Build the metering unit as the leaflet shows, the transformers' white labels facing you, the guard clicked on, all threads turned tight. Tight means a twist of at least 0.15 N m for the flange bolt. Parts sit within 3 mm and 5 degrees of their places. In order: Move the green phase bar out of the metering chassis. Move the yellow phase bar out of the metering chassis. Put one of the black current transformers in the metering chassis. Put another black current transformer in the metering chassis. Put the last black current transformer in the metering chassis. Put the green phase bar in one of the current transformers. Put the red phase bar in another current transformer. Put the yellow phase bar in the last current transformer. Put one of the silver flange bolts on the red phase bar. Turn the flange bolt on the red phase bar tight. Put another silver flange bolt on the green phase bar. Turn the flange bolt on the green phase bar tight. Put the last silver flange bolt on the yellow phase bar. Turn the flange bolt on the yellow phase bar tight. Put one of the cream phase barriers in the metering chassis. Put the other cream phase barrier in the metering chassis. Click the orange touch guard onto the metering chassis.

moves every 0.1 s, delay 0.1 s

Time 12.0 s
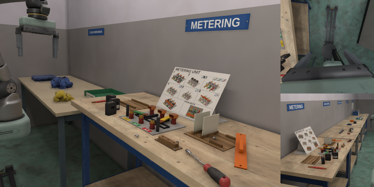C512 R407510457500600493429495430110e325464495

hold
R500502500
R500507500e500507500
R500513500e500514500
R500518500e500519500
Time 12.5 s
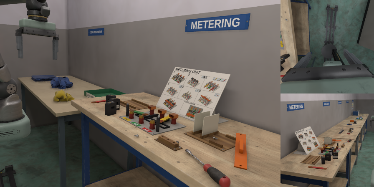C512 R407512457500600493429495430110e324465495

R500523500e499520500
R500525500e499521499
R500523500e500521500
R500521500e500521500
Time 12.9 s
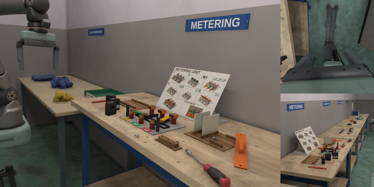C512 R407523457500600493429495430110e324476495

R500521500e500521500
R500520500e500521500
R500519500e500521500
R500520500e500520500
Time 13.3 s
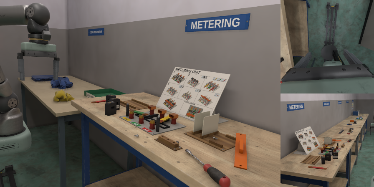C512 R407531457500600493429495430110e324483495

R500520500e500520500
R500520500e500520500
R500520500e500520500
R500519500e500520500
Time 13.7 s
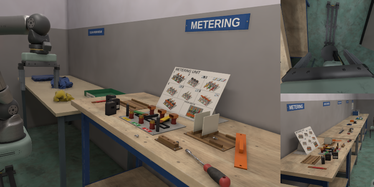C512 R407540457500600493429495430110e324492495

R500516500e501520501
R500510500e501516501
R500504500
hold
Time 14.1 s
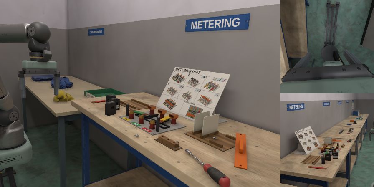C512 R407546457500600493429495430110e324500495

hold
hold
R501500501500501500460
R505497507501503501460
R511493514501506501460
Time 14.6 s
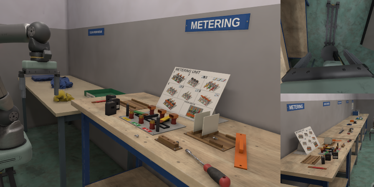C512 R407546457500600493429495430110e325500495

R519488524502511502461
R524484533504517503500
R529481539506522503500
R531481541507526503500
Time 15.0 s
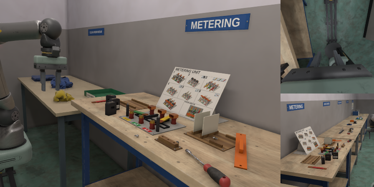C512 R417540469495600499416495447041e337500497

R534483543508530503500
R535486545509532502500
R536490546510534501500
R537493547510536500500
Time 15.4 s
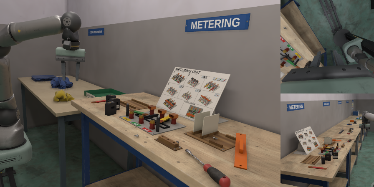C512 R432533488495599514401496490041e351503495

R537496546511537498500e516503505
R538498546511539496500e508500508
R540499544510540495500
R541499544509540493500
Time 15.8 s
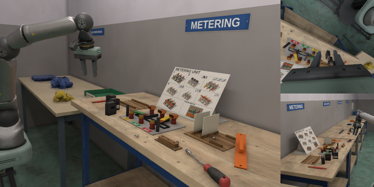C512 R449531508511595528411496545041e357503500

R540499543509541491500
R540500541507542490500
R541503540505542489500
R540507538504542488500
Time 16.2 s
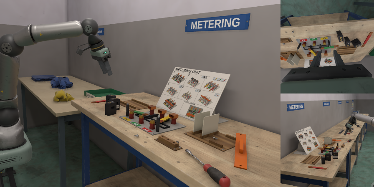C512 R464531525536590525447497585041e356500508

R535512532502540488500
R530517528500537488500
R527524525498535489500
R525530523497534490500
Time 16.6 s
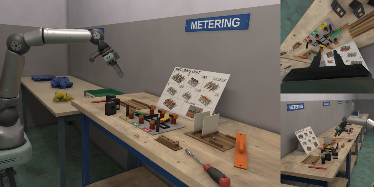C512 R480536540558581499505498600041e358499520

R524536521496533490500e539515521
R522539521495532491500e547521525
R521542521494531492500e551528532
R520542522494528493500
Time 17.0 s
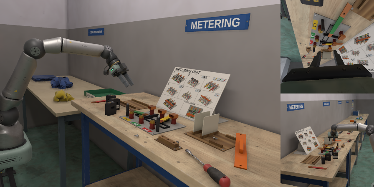C512 R490551550559572465552499585041e375506529

R518540521495524494500
R515535518496519496500
R511527515496513498500
R508520510497508499500
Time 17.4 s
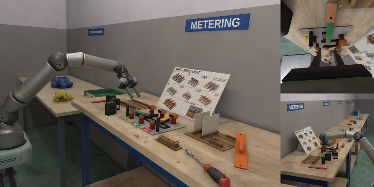C512 R499570560546563438581499559041e398525548

R505512506499505499500
R502505502500502499500
hold
hold
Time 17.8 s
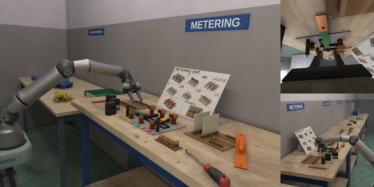C512 R501574562542562433585499553041e401529552

hold
R500508500
R499517499500499500500
R500523496
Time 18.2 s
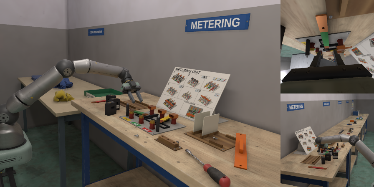C512 R501577562543562434584499554041e401529551

R502522494
R503518495
R503513496e505504495
R502509496
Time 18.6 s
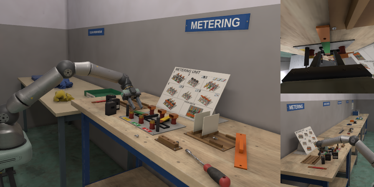C512 R501585560543561434584499554041e402531550

R502508496
R501504498
hold
R500500500
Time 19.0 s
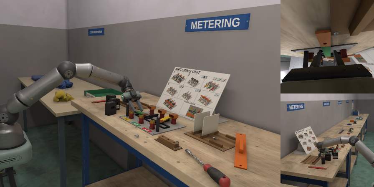C512 R502588559543562434584499554041e403531549

R500500500500500500460
hold
hold
hold
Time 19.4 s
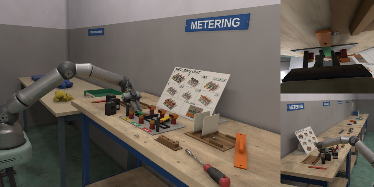C512 R502588559543561434584499554025e403531549

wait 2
R500491500
R500480500500499500500
R500468501500496500500
R499461503500492501500
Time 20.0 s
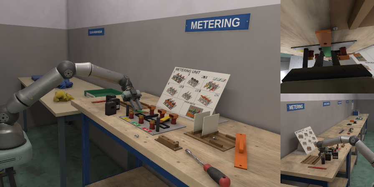C512 R502582559544562435583499555025e401529549

R492459509501483501500
R482463518501474501500
R468476527501470501500e454458474
R459493534502469502500
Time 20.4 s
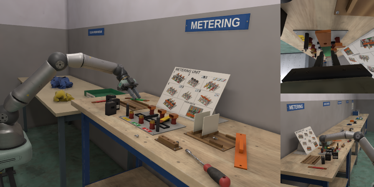C512 R497566564561563451563500578025e385513540

R456500536501467503500
R454500538501466503500
R453500538501466503500
R453500538500466503500
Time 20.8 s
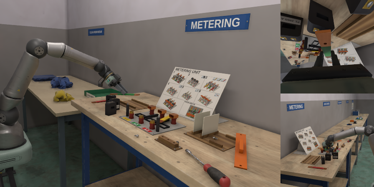C512 R479566579573566483523500597025e368502534

R453500537500467503500
R453500536500469503500
R454501535499472502500
R456502533499475502500
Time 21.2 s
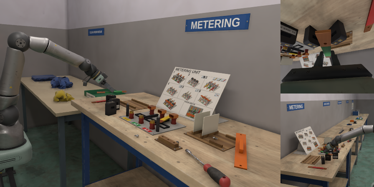C512 R456566597569569523468500595025e345496532

R461512529500479502500
R466526525500484501500
R477535517500491501500
R489537508
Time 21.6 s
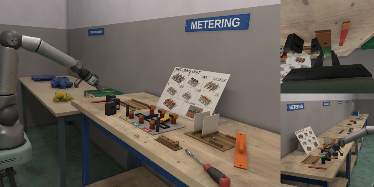C512 R441572608559570539444501583025e341495533

R497532504
R498523503
R499512500
R500504499
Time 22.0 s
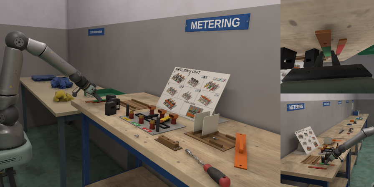C512 R437587610557571541442500581025e348496535

hold
hold
R501502501
R502504502
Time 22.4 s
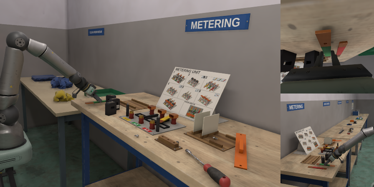C512 R437587610558571541442500581025e348496535

R501504501
R500502500
R500503500
R500505500
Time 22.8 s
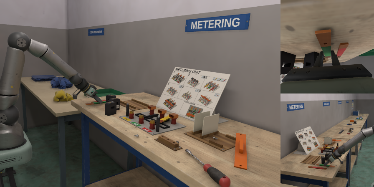C512 R438589611557571541442500581025e349497536

hold
R500502499
hold
hold
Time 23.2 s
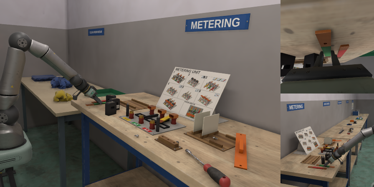C512 R438591610557571541442500581025e350497537

R499499500
hold
R500500500500500500510
R500500500500500500508
R500500500
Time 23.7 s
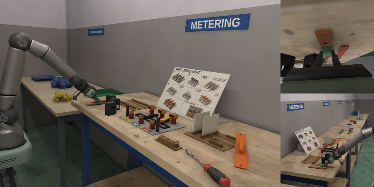C512 R438591611557571541442500581034e350497537

hold
hold
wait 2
R498492498
R496483497
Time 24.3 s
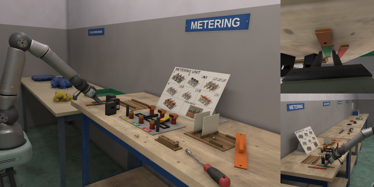C512 R438590610557571541442500581033e349496536

R496474497
R498471499
R500468499
R506465496
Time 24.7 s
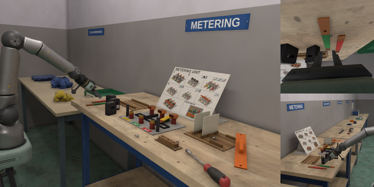C512 R437577609558571541442500582033e340495533

R511462493500499500509
R520470485501497500500
R532483476501495500500
R542493469500494500500e531503482
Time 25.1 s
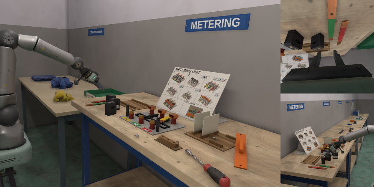C512 R446564602556571544439500579042e339495533

R544498468500494500500
R544499466500494500500
R543501468500493500500
R543501468500493500500
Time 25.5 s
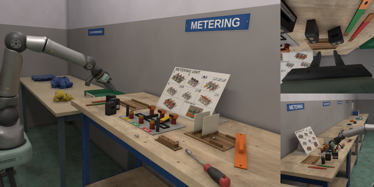C512 R465564588551571549431499573042e357498521

R543500468500493500500
R539500471500494499500
R533500475500496499500
R525500481500498500500
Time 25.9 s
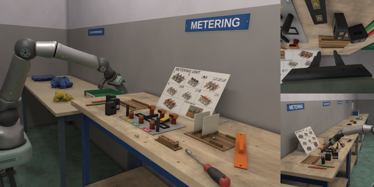C512 R482564575547571553425500566042e372506511

R518500487500499500500
R510500493
hold
hold
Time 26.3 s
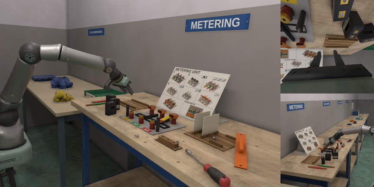C512 R487564571546571554424500565042e376509509

hold
B500496500
B500485500
B500470500
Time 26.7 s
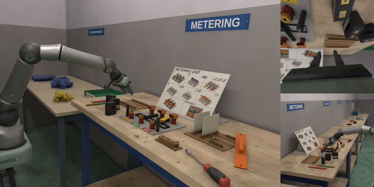C512 R488564570546571554424500565042e378509507

R501500498 B500457500
B500448500
B500443500
B500443500
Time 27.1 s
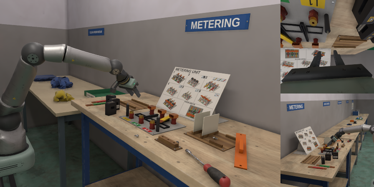C512 R499564554546571554424500565042e386509494

B500447500
B500455501
B500466501
B500479500
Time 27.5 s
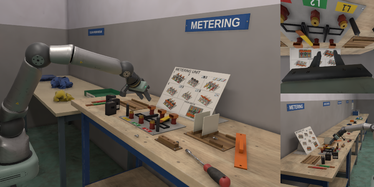C512 R513564535546571554424500565042e402509472

hold
hold
hold
hold
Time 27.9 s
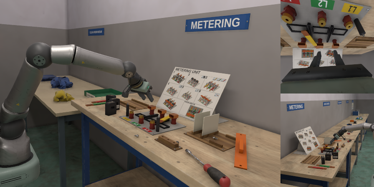C512 R514564533546571554424500565042e403509471

hold
R506500496
R513500490500499500500
R521501483500497500500
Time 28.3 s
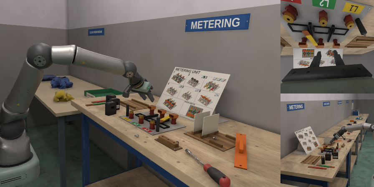C512 R516564532546571554424500565042e404509470

R526503479500495500500
R529512478500495500500
R527521479500496500500
R519526485
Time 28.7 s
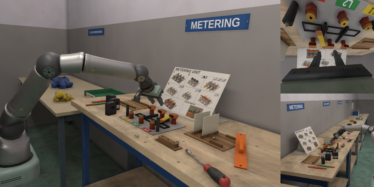C512 R528569522542571557419500559042e417520464

R510527492
R503522498500500500500
R501515499
R500507500
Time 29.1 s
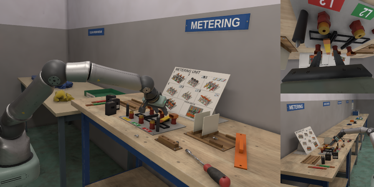C512 R531578520541571557419499559042e420524462

hold
hold
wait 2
R502505504
R504510508
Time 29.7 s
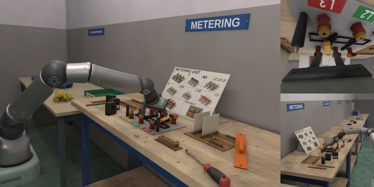C512 R531579520541571557419499559042e421524462

R506511509
R505510508
R504509507
R504507506
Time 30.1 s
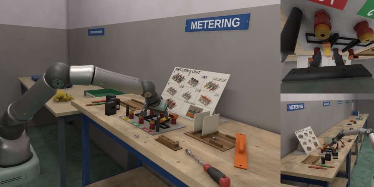C512 R533584524541571557419499559042e424527464

R504505504
R503505504
hold
R500501501
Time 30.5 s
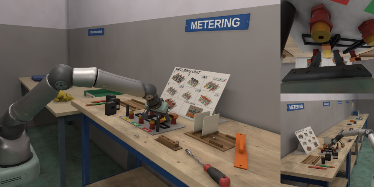C512 R535586526541571557419499559042e426529465

R500501500500500500460
hold
hold
hold
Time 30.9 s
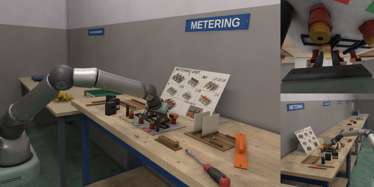C512 R535586526541571557419499559025e426529465

hold
hold
R500490500
R499479499500501500500
R494467498500505499500
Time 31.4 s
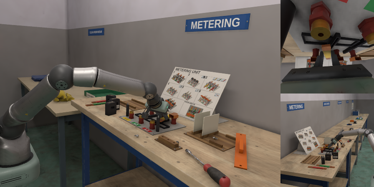C512 R535584526541571557419499559025e426528465

R488460495501512499500
R480454491501522500500
R475455488500531500500
R468465486499535500500
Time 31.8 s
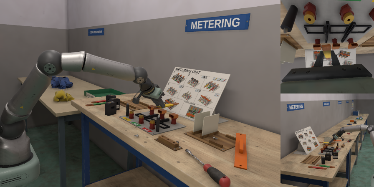C512 R527564522557571541443500582025e406510475

R463478483500537500500
R462489482500535499500
R462496484500532500500
R464502484500531500500
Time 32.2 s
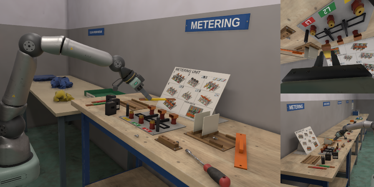C512 R510558515570571506492500600025e383498491

R467508485500532500500
R471513486500533500500
R475522487499535500500
R479535488499538500500
